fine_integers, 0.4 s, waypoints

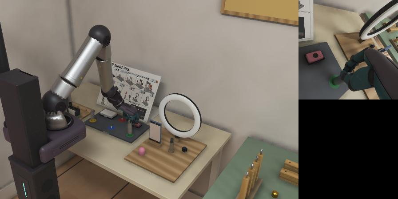R 480 -84 836, 0 0 -100, 58 -81 0, 0, tips 26 44 120, 22 55 123, 9 60 125, -10 43 56, -22 42 51. Base. Camera -679 -1016 1781, 72 50 -47, 58 -81 2
47967,-8425,83600,29876,9638,69,0,2565,4402,12004,2238,5457,12307,936,6042,12537,-1012,4325,5597,-2192,4195,5055,0,0,0

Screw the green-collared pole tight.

47657,-8345,83566,29897,9695,-18,279,1688,3531,12286,2284,6204,12492,635,6153,12418,-1012,4126,6049,-2096,4046,5562,3,3,0
